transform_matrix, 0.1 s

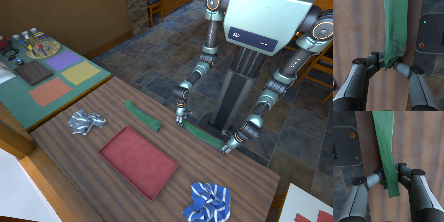R 445 -141 815, 13 24 -96, 99 -1 13, 0, tips 0 -8 144, 12 10 145, -12 9 145. L 448 153 814, 13 -24 -96, -99 1 -14, 0, tips 0 7 144, 12 -9 146, -12 -9 146. Base. Camera 998 148 1724, -49 -38 -78, -61 79 0
right matrix: -0.019 0.991 0.130 0.445 0.970 -0.013 0.243 -0.141 0.242 0.130 -0.961 0.815; gripper: 0.000; thumb: 0.000 -0.008 0.144; index: 0.012 0.010 0.145; middle: -0.012 0.009 0.145
left matrix: -0.043 -0.991 0.128 0.448 -0.971 0.011 -0.240 0.153 0.237 -0.135 -0.962 0.814; gripper: 0.000; thumb: 0.000 0.007 0.144; index: 0.012 -0.009 0.146; middle: -0.012 -0.009 0.146
base: 0.000 0.000 0.000

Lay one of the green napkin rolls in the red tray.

right matrix: -0.024 0.989 0.149 0.448 0.968 -0.014 0.250 -0.142 0.250 0.150 -0.957 0.822; gripper: 0.001; thumb: 0.000 -0.003 0.142; index: 0.012 0.005 0.144; middle: -0.012 0.005 0.143
left matrix: -0.047 -0.989 0.143 0.452 -0.970 0.011 -0.241 0.154 0.237 -0.150 -0.960 0.822; thumb: 0.000 0.002 0.141; index: 0.012 -0.004 0.143; middle: -0.012 -0.004 0.144
